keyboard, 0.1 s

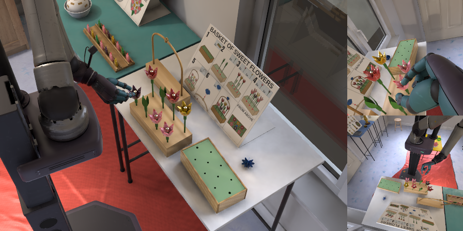R -159 1241 1106, 74 57 34, 42 0 -91, 8, tips 15 30 124, 15 63 125, 6 44 74, -10 40 66, -22 39 59. Base. Camera 2284, 0 78 62, 100 0 0

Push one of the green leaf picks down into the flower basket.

> d3 f18 w1 x1
